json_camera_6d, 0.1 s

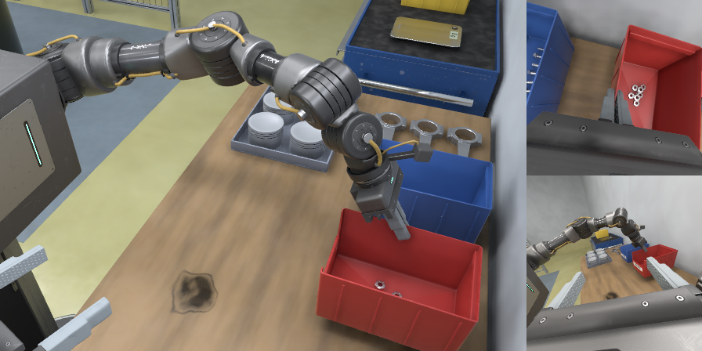R -215 117 532, 63 -45 64, 78 38 -50, 110. L 239 94 840, 50 77 41, -35 61 -71, 3. Camera 1671, 2 -75 -66
{"right": {"position": [-0.215, 0.117, 0.532], "rotation": [0.016, -0.811, -0.585, 0.780, 0.376, -0.500], "gripper": 0.110}, "left": {"position": [0.239, 0.094, 0.840], "rotation": [0.794, -0.210, -0.570, -0.350, 0.608, -0.712], "gripper": 0.003}}

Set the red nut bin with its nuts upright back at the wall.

{"right": {"position": [-0.216, 0.116, 0.532], "rotation": [0.015, -0.811, -0.585, 0.781, 0.375, -0.500], "gripper": 0.110}, "left": {"position": [0.268, 0.107, 0.837], "rotation": [0.790, -0.222, -0.571, -0.347, 0.607, -0.715], "gripper": 0.000}}
